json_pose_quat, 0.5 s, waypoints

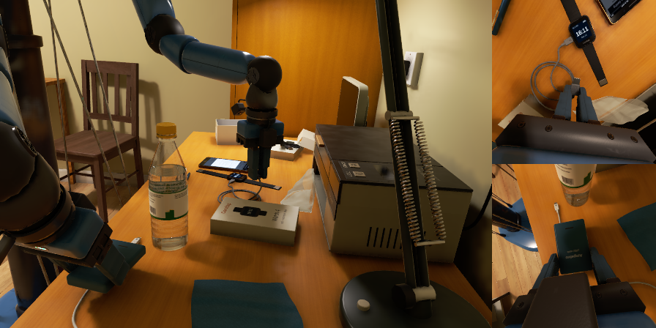R 434 -357 50, -3 53 -85, 100 6 0, 61. L 535 58 57, -2 3 -100, 71 70 1, 15. Base. Camera 745 -676 351, -29 89 -34, 95 32 4
{"right": {"position": [0.434, -0.357, 0.050], "rotation": [0.198, -0.660, -0.699, -0.190], "gripper": 0.061}, "left": {"position": [0.535, 0.058, 0.057], "rotation": [0.013, -0.385, -0.923, -0.010], "gripper": 0.015}, "base": [0.000, 0.000, 0.000]}

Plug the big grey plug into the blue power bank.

{"right": {"position": [0.345, -0.266, 0.050], "rotation": [0.200, -0.667, -0.692, -0.190], "gripper": 0.052}, "left": {"position": [0.506, 0.025, 0.058], "rotation": [0.016, -0.134, -0.991, -0.004], "gripper": 0.000}}
